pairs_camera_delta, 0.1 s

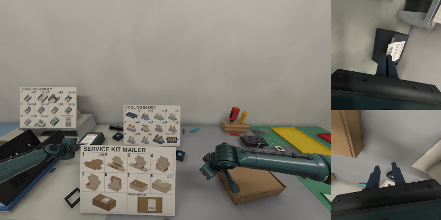R 195 282 515, 0 64 77, -82 44 -37, 30. L -541 231 712, 0 16 99, 1 -99 16, 3. Base. Camera 644, 0 -86 -50

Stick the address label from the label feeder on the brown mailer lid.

R: position x=-1 y=+0 z=+1 rotation rx=-0.1 ry=+0.0 rz=+0.0 | L: position x=+0 y=+0 z=+4 rotation rx=-0.1 ry=+0.0 rz=+0.0 grip=-3 | base forward=+0 left=+0 turn_left=+0.0
